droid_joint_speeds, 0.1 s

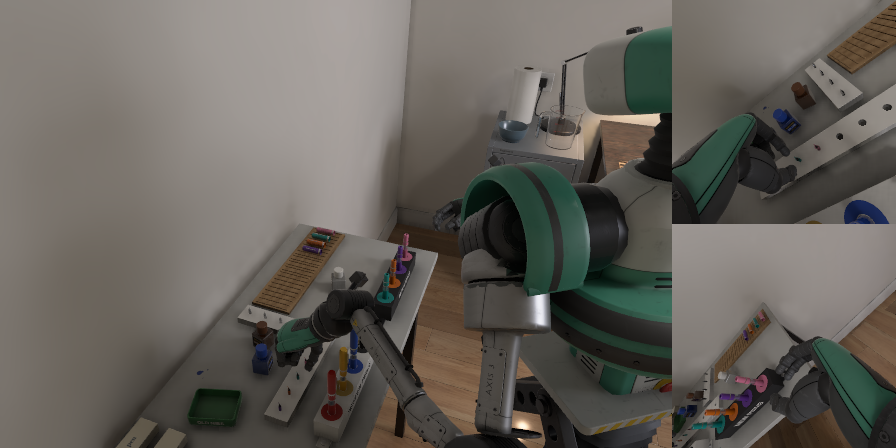R joints 65 15 -79 36 140 -52 4, 584 25 105, -45 84 -30, 86 32 -40, 27, tips 15 26 124, 24 68 125, 6 67 125, -10 40 66, -22 39 60. L joints -41 13 34 136 7 -71 45, 238 469 66, 0 0 -100, -57 -82 0, 6, tips 15 -32 124, 16 -61 126, 7 -44 74, -10 -40 66, -22 -39 59. Torso joints 293. Base. Camera -469 573 840, 82 -20 -54, -24 -97 0

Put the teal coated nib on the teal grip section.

[0.00, 0.01, 0.00, 0.02, 0.00, 0.01, 0.01, 0.72, 0.000, 0.000, 0.000, 0.000, 0.000, 0.000, 0.000, 0.000, 0.000, 0.000, 0.000, 0.000, 0.000, 0.000, 0.000, 0.03, 0.01, -0.03, -0.07, -0.02, 0.05, 0.00, 0.94, 0.000, 0.000, 0.000, 0.000, 0.000, 0.000, 0.000, 0.000, 0.000, 0.000, 0.000, 0.000, 0.000, 0.000, 0.000, 0.000, 0.000, 0.000, 0.00]
